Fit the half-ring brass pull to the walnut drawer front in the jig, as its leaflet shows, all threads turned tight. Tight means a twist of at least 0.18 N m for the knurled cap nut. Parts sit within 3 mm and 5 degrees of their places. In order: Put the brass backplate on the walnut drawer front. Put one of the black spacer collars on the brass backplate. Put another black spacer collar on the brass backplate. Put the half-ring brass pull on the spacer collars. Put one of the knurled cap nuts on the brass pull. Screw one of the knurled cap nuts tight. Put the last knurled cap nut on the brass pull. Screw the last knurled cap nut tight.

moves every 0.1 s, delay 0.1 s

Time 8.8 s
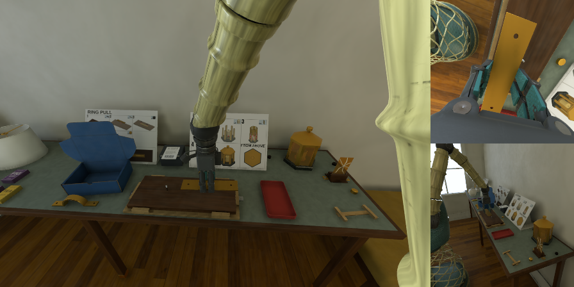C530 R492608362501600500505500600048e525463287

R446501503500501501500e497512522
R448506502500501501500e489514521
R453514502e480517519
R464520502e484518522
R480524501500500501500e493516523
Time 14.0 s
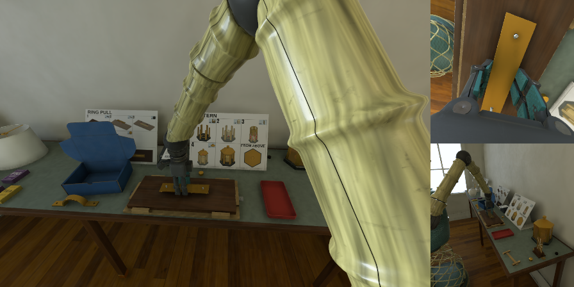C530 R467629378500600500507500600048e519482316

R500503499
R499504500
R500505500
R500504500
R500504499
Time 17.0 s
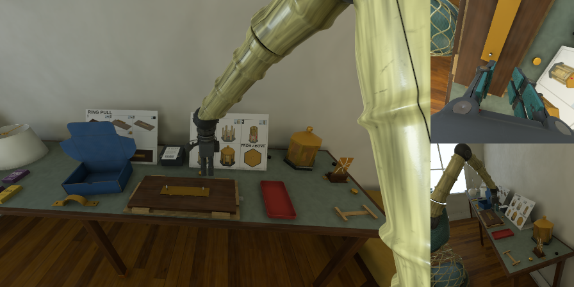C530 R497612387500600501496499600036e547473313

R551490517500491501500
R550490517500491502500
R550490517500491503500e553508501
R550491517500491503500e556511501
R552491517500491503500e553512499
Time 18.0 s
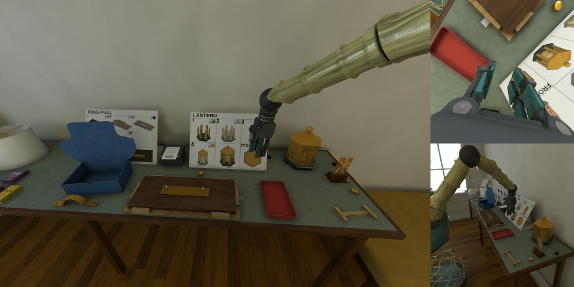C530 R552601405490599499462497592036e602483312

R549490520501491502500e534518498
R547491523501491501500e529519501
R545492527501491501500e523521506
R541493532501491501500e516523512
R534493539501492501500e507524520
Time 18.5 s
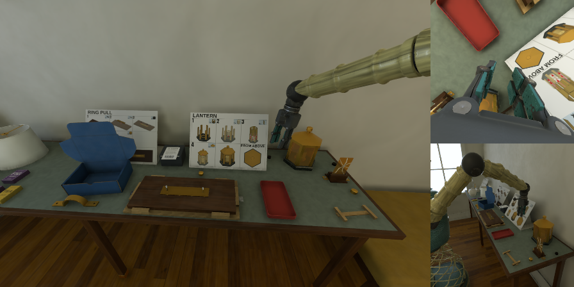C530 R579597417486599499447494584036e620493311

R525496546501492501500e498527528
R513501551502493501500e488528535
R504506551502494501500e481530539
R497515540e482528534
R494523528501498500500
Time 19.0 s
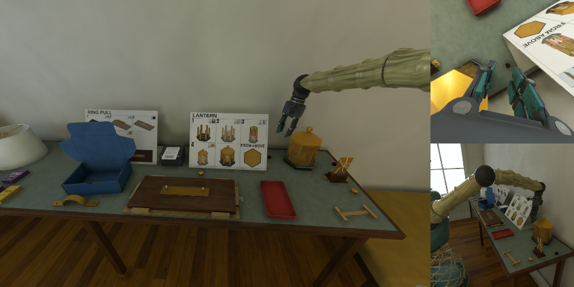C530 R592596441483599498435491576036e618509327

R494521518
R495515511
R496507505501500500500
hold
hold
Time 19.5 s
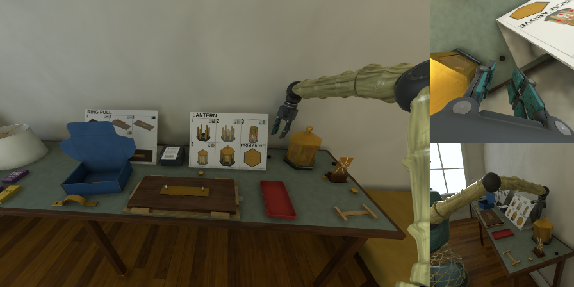C530 R590605451483599498434490574036e613517336

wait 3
R499499500
hold
hold
R499499499
hold
hold
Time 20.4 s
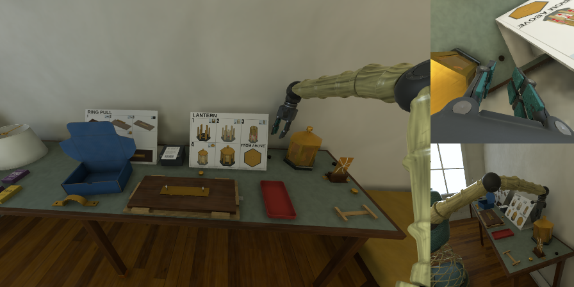C530 R590605451483599498434490574036e613517336

R497512500500500497500
R494525499501500495500
R492534499501500496500
R493535498e500511507
R493535497
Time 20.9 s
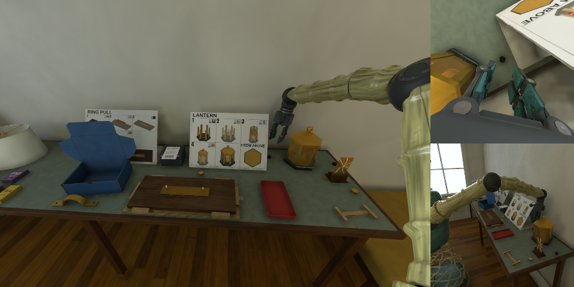C530 R588614451488599499434492574036e610518338

R493534497
R493531498
R494527498
R496516498
hold
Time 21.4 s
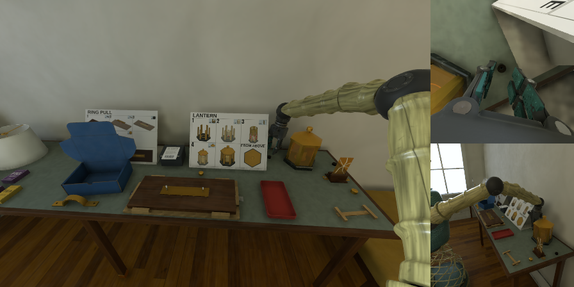C530 R585631449488599499433493574036e610524342

hold
hold
R499507499
R498515499
R498516499
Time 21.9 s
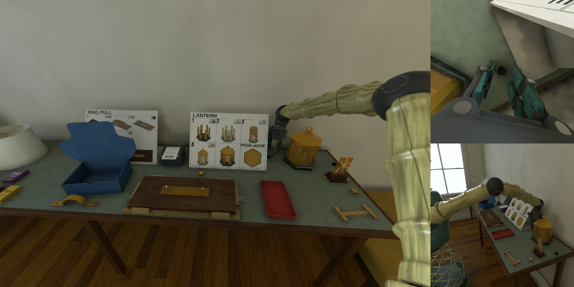C530 R584634449488599499434492574036e609525342

R498511499e502507503
R498505499
R499502499
hold
hold
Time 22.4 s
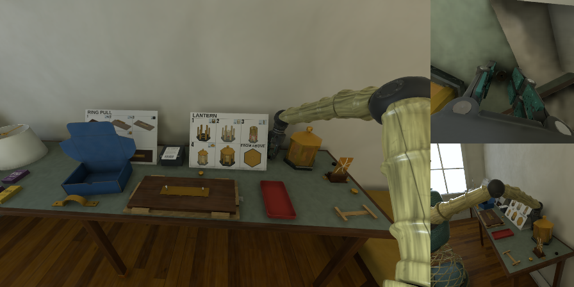C530 R583639449488599499434492574036e610528344

R500500500
R500502500
hold
hold
hold
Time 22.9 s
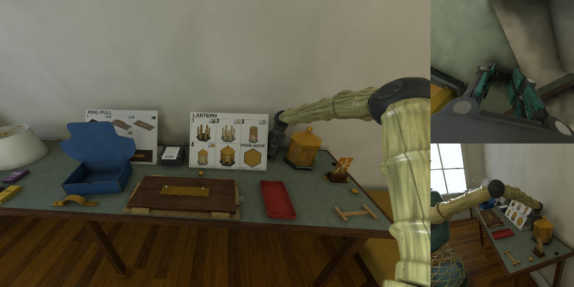C530 R583640449488599499434492574036e610528344

R499500500499500500476
hold
hold
hold
hold
hold
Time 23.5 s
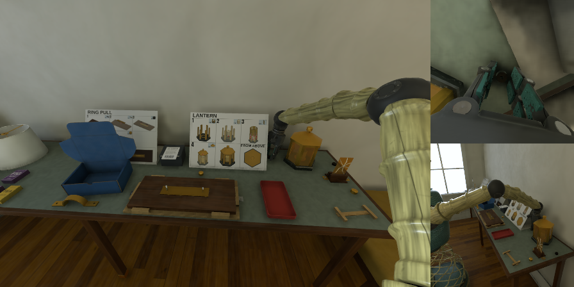C530 R583640449488599498434493574024e609528344

hold
hold
R500499500501500500492
hold
hold
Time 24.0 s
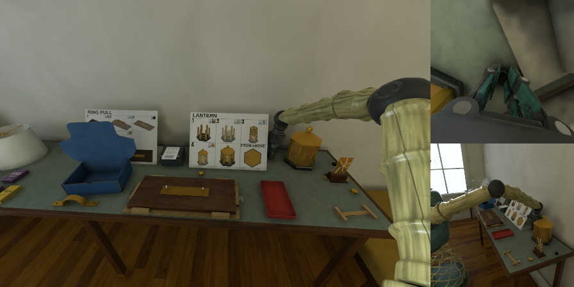C530 R583640449488599499434493574018e609528344

hold
R502484500
R506467502
R508453503
R509448503e502483491
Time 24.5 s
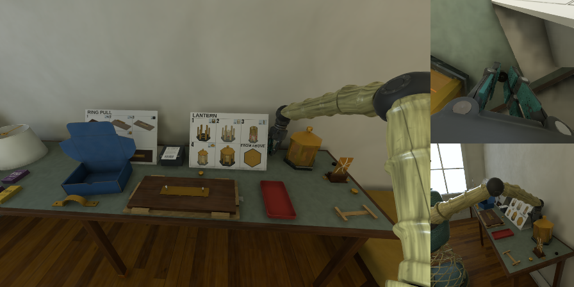C530 R585631450488599499433492574018e610525342

R510447503e503484490
R510447501499500500500e501484490
R506449491e504478484
R500454479e508472477
R495468464500501499500e513468469
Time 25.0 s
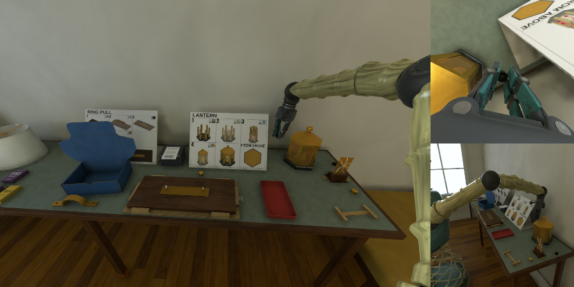C530 R590603448488599499434493574018e612514335

R489483454e514467465
R481494450499502499500e511469467
R474499452499503499500e505473471
R466503457499503498500e496476478
R460504461
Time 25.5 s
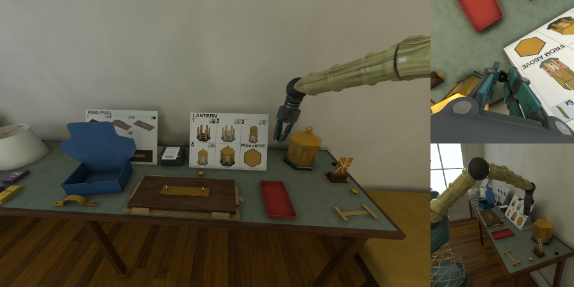C530 R580597424490599500436493577018e617497317

R456504467499502499500
R453504471499503499500e477481495
R450505474499503498500e473483499
R450505477499502498500e470484501
R449505479500502498500e466485502
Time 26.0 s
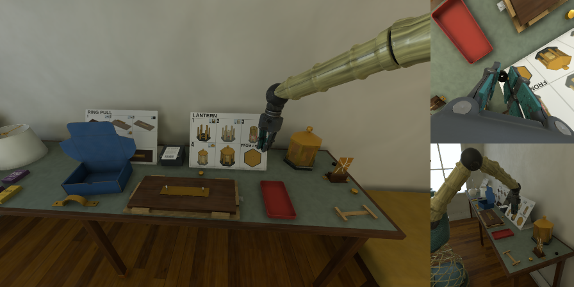C530 R555599408493600499440497580018e607486312

R449505480500502498500e464486502
R449505480500502498500e462487502
R449504480500503498500e461488502
R449505480500503498500e459489502
R449507480500502498500e458491502
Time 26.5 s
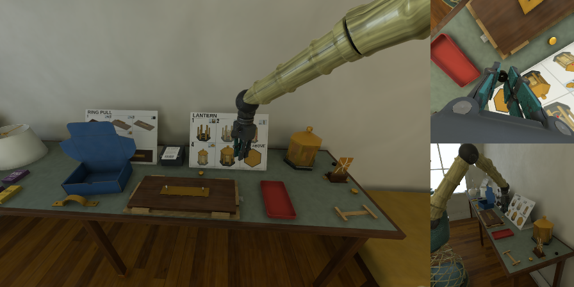C530 R527602397498600500443499583018e586478313

R450510480500502499500e459494502
R451513480500502500500e460497503
R456519482500502500500e464501507
R462525485e467506511
R476529491e476509512
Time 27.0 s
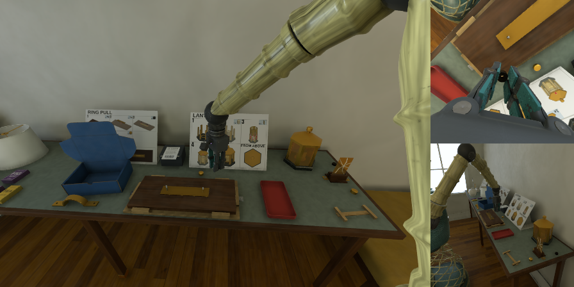C530 R502610387501600500447501585018e563475315

R489527496e487510512
R498515499
hold
hold
R499500500
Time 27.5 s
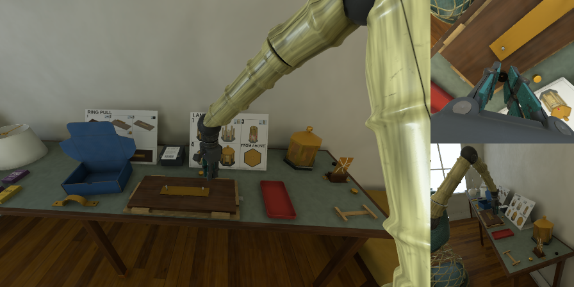C530 R497618385500600500447500585018e556479320

hold
R500500500
hold
R501500500
hold
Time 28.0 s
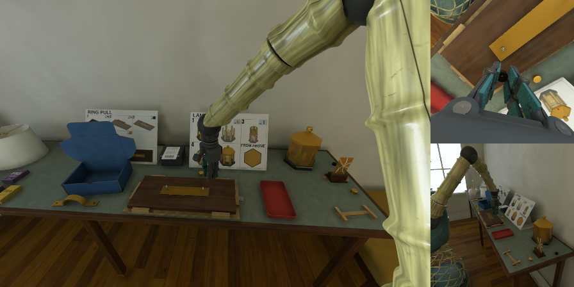C530 R497618385500600500447500585018e556479320

hold
hold
R494501493500500502500
R488503486499500505500
R484504482498500506500
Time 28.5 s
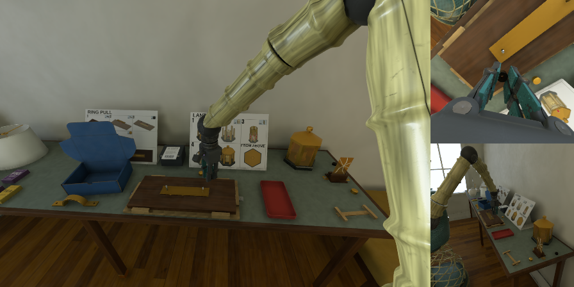C530 R495619383498600500447499585018e556479320

R484505482498500506500
R488508486499500504500
R493509492499500503500
R497506496
hold
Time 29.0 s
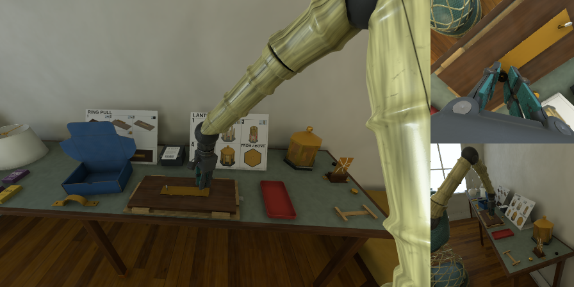C530 R489623376490599497447497585018e558480321

hold
hold
hold
R500501501
R499502501
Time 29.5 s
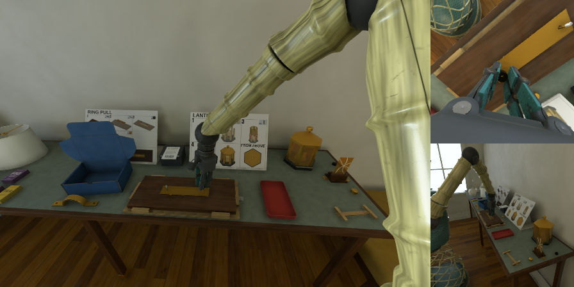C530 R489623376490599497447497585018e558480321

R499504500
R500505500
R500505500
R500505500
R500506499e500503504
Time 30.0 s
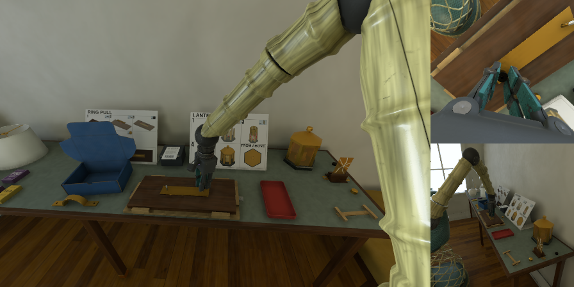C530 R489625377490599497447497585018e557481323

R500506499e500503504
R500505500e499503503
R499505500e498502503
R499505500e498502503
R500505500
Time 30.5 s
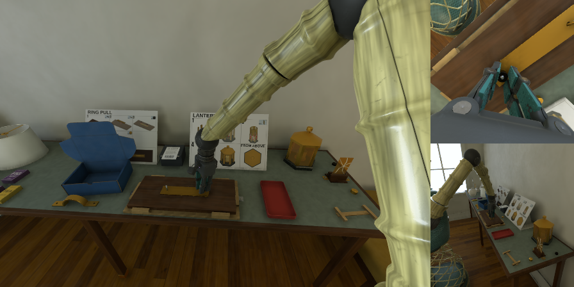C530 R489629376490599497447497585018e556483325

R500506500
R500506500
R500505500
R500503500
R500500500
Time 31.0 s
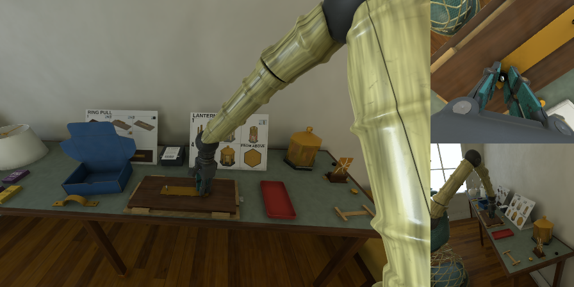C530 R489631377490599497447497585018e555484326

hold
hold
hold
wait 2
R500500500500500500512
hold
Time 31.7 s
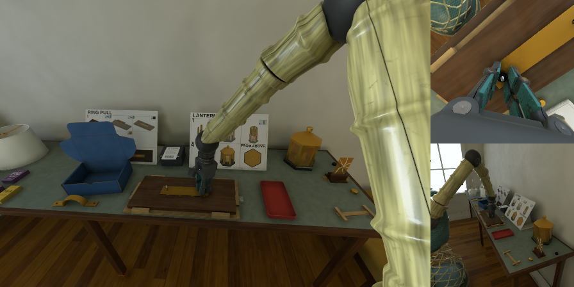C530 R489631377490599497447497585018e555484326

hold
hold
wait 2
R500484500500500499500
R502469500501500498518
R510459502502500496500e508479476
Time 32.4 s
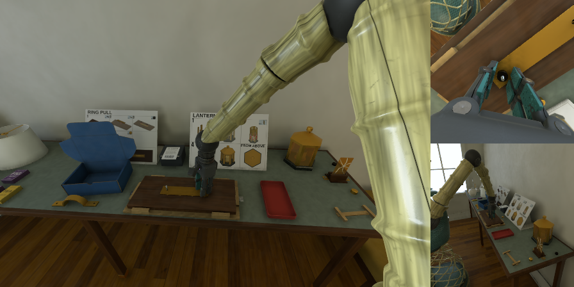C531 R489629376491600497447498585030e556483324

R521457506502499494500e512480475
R533461511501498494500e519483477
R541468513501498495500e525488482
R545474514500496497500e533494487
R547478515500495499500e539498490
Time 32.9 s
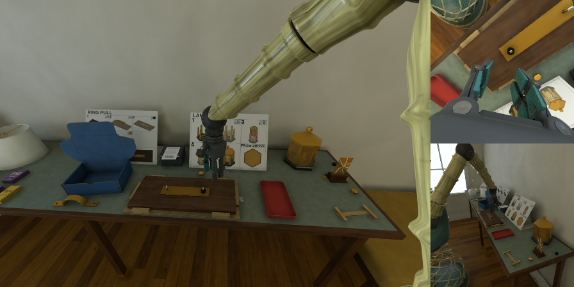C530 R503608381499600500445499583048e564473312

R549481516500494499500e542501491
R549483515500493499500e541504493
R548484516500492499500e540505492
R549484516500492499500e539506492
R550483515500492499500e539508491
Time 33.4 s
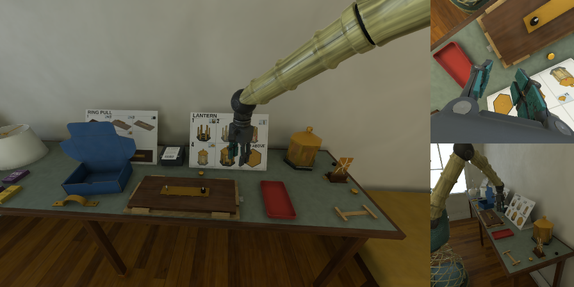C530 R529598389500600500435500576048e587474307

R549483515500492499500e537509491
R549485516500491499500
R549485516500491500500
R550486516500492499500e533512493
R550486516500492499500
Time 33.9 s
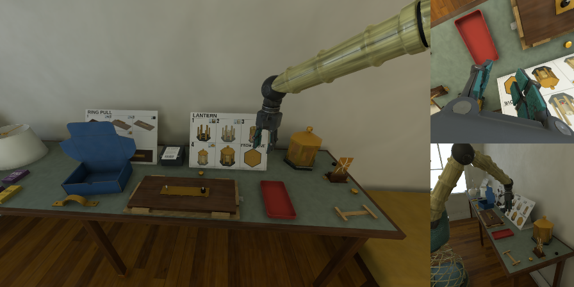C530 R556589397499600500424500564048e608479302

R550488516500491499500
R549490516500491499500e526514495
R550491516500492499500e526516497
R550493516500492499500e524516498
R551495516500492499500e522516499
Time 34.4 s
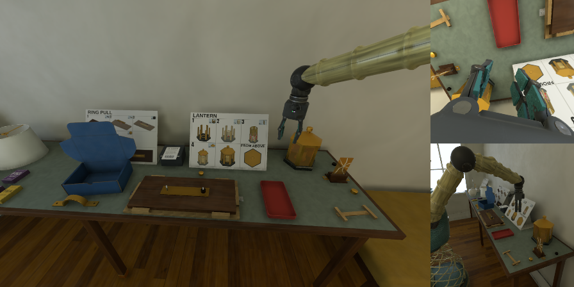C530 R583583405500600500414500551048e624487299

R550496516500492499500e520517500
R550497516500491499500e518518502
R550499516500491500500e517518503
R550499516500492500500e515517504
R551499516501492499500e513518506
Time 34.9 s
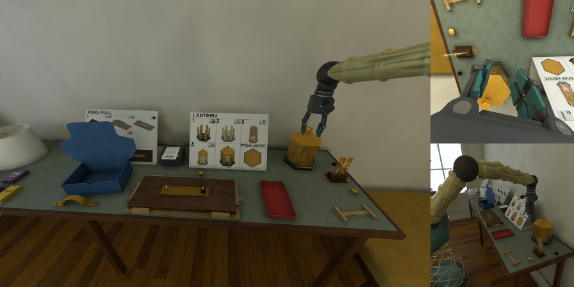C530 R611581414499600499407500537048e635497299

R550500516501492499500e511518507
R550500516500492499500e510519509
R550501517500491499500
R550504517500491499500
R549509516501492499500
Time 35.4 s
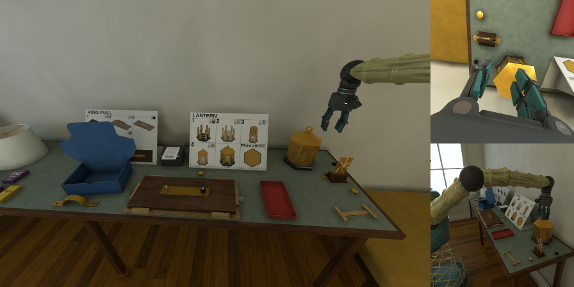C530 R639581423499600499402499521048e641507304

R546516515501492499500e506524515
R542526514501492499500e507527516
R536536512500492499500e506528516
R526544509500493499500e505526512
R516549507501494499500e506525510
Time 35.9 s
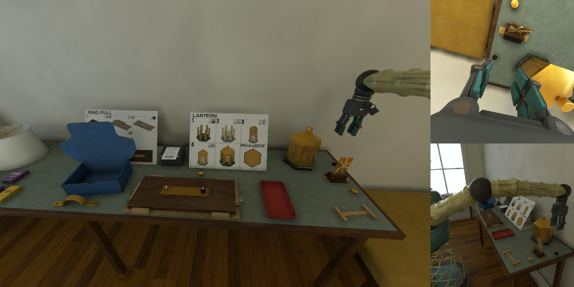C530 R664593430499600499400499506048e644521312

R508551504501495499500e506523508
R503552502501496499500e506521506
R500552501501497499500
R499548500501498500500
R498539500
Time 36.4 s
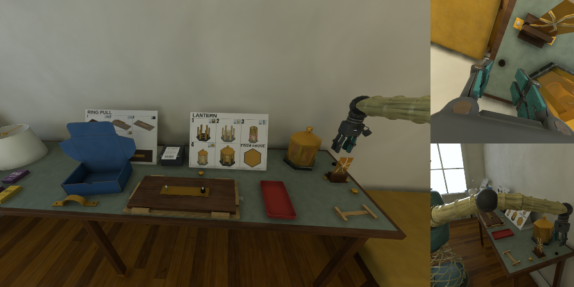C530 R669620432500600500400500497048e647533317

R498528499
R498514499
R499503499
R499499500
hold
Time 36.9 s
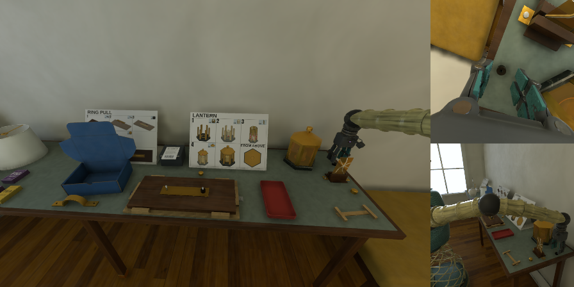C530 R669634432500600500400500496048e648538319

hold
hold
R499498499
R498497500
R499498500
hold
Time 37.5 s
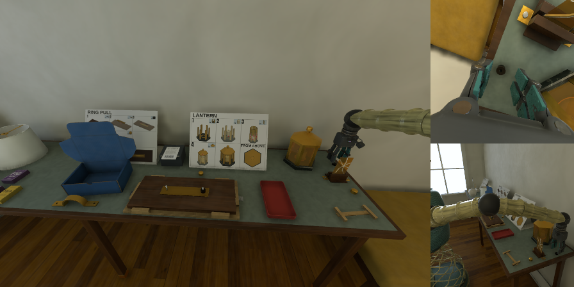C530 R669633432500600500400500497048e648538319

hold
hold
R500507499
R502514498
R502517498
R501513499e503508501
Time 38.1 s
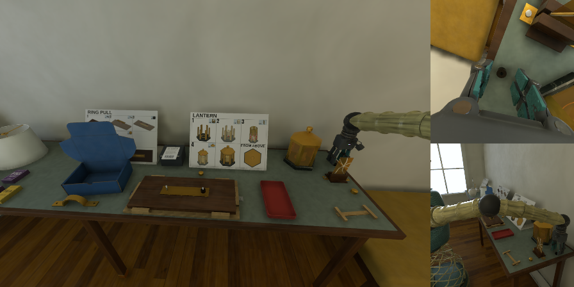C530 R670637431500600500400500497048e648539320

R499506499
hold
hold
hold
R500499500500500500464
hold
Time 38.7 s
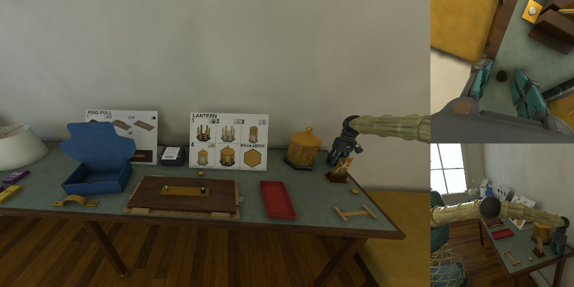C530 R670640431500600500400500497048e649542320

hold
hold
hold
hold
R499500500500500499492
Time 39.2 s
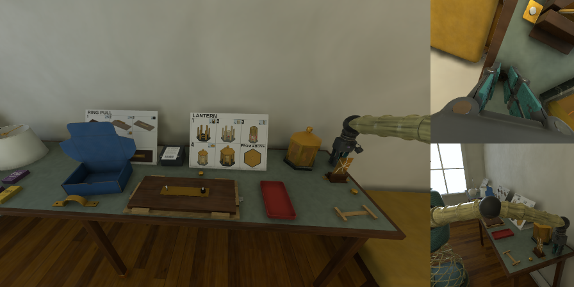C530 R670640431500600500400500497018e648542320

hold
hold
hold
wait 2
R500485499
R499469499
